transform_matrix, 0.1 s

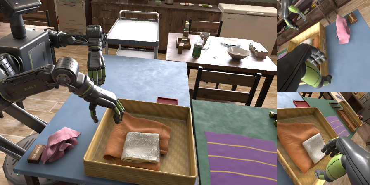R 567 -423 192, 2 1 -100, 92 40 2, 51, tips 15 14 124, 21 79 125, 4 80 125, -12 80 122, -27 82 109. L 436 -145 170, 0 1 -100, -29 96 1, 41, tips 15 -19 124, 21 -75 125, 4 -75 125, -12 -76 122, -28 -77 109. Base. Camera 733 -1009 667, -8 85 -52, 99 13 5
right matrix: -0.397 0.917 0.019 0.567 0.918 0.397 0.008 -0.423 0.000 0.021 -1.000 0.192; gripper: 0.051; thumb: 0.015 0.014 0.124; index: 0.021 0.079 0.125; middle: 0.004 0.080 0.125; ring: -0.012 0.080 0.122; little: -0.027 0.082 0.109
left matrix: -0.956 -0.293 0.001 0.436 -0.293 0.956 0.011 -0.145 -0.005 0.010 -1.000 0.170; gripper: 0.041; thumb: 0.015 -0.019 0.124; index: 0.021 -0.075 0.125; middle: 0.004 -0.075 0.125; ring: -0.012 -0.076 0.122; little: -0.028 -0.077 0.109
base: 0.000 0.000 0.000

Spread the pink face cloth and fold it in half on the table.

right matrix: -0.514 0.858 0.022 0.550 0.858 0.513 0.019 -0.431 0.005 0.029 -1.000 0.191; gripper: 0.047; thumb: 0.015 0.015 0.124; index: 0.021 0.078 0.125; middle: 0.003 0.080 0.125; ring: -0.012 0.079 0.122; little: -0.027 0.081 0.109
left matrix: -0.956 -0.293 0.001 0.436 -0.293 0.956 0.011 -0.145 -0.004 0.010 -1.000 0.170; ring: -0.012 -0.075 0.122
